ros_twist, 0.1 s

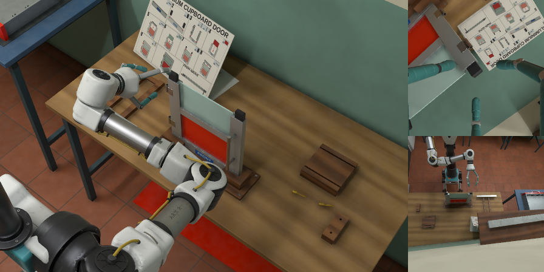R 614 209 387, 79 8 -61, 55 34 76, 78, tips 0 -45 199, 39 23 200, -39 23 199. Base. Camera -183 -604 1569, 48 38 -79, 62 -79 0

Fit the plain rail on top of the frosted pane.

twist: {linear: {x: 0.005, y: 0.038, z: -0.023}, angular: {x: -0.84, y: 0.22, z: 1.06}}
gripper: {position: 0.078}
thumb: {thumb_x: 0.000, thumb_y: 0.000, thumb_z: 0.000}
index: {index_x: 0.000, index_y: 0.000, index_z: 0.000}
middle: {middle_x: 0.000, middle_y: 0.000, middle_z: 0.000}
cmd_vel: {linear: {x: 0.000, y: 0.000}, angular: {z: 0.00}}
